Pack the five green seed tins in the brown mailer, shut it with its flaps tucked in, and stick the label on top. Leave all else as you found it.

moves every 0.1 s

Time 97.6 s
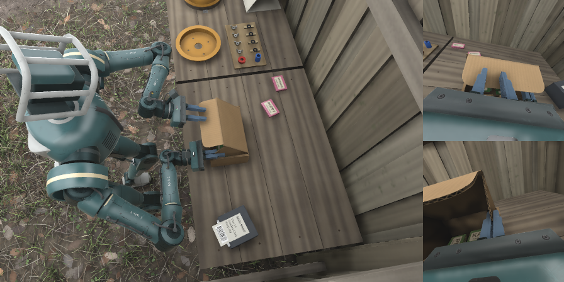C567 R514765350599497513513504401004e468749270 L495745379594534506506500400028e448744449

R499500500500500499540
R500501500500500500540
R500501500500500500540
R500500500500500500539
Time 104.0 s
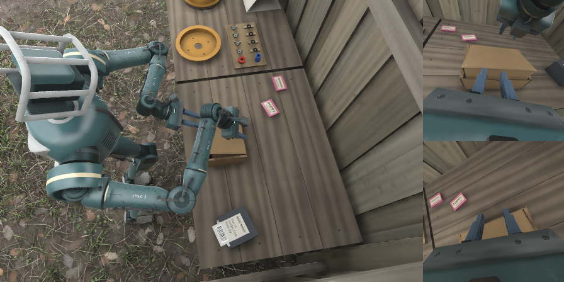C567 R534756368559580506490514402036e480727295 L491756378587549494493501400028e444748454

R482471477518520521500e499490484 L531495501499505506500
R482473474521517521500e497494475 L537506501499503503500
R482475473524513521500 L533515501
R483479471528507519500 L517524499
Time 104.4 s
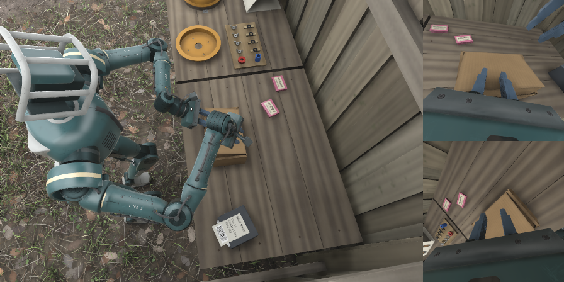C567 R527745356534591525461538416030e478725284 L505760378584553491489500401028e444746456

R485482468531503516500 L500530497
R485486466532499511500 L494529497
R486489464533496506500 L496525498
R488494461533494501500 L498515498
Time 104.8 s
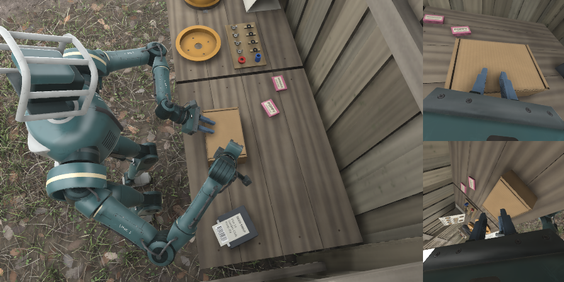C567 R520739341520572567456567441030e467736260 L503771377585553491489499401028e441751455

R488498458532493495500
R488504456527494489500
R488508455522497485500e442512459 L500503501
R490511459514501484500e446502466
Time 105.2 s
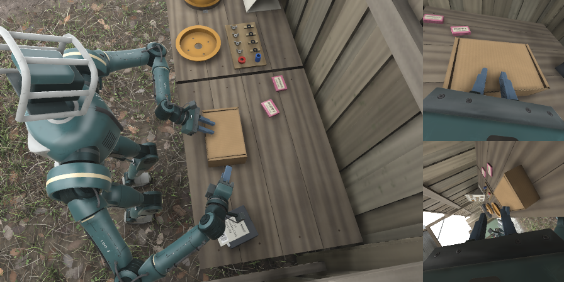C567 R515741321525538589473591469030e443746240 L503771377585552490489499401028e441752455

R491513464507503484500e454498475
R492515469503504485500e458495480
R493516471500506487500e463498486
R493515473497508488500e466508493 L500503500
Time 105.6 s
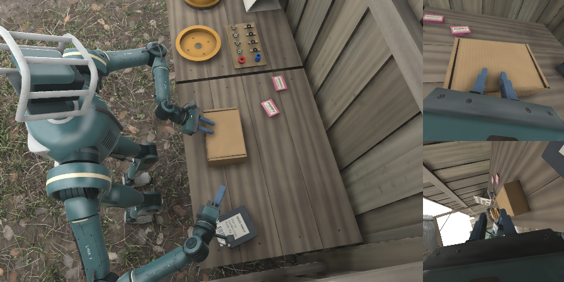C567 R511746307539528588492596473030e424745231 L503771377585552490489499401028e441752455

R493515474496508488500e466522501
R492520467494511487500e459536509
R490525457490516486500e451538514
R489527451486520487500e447528514
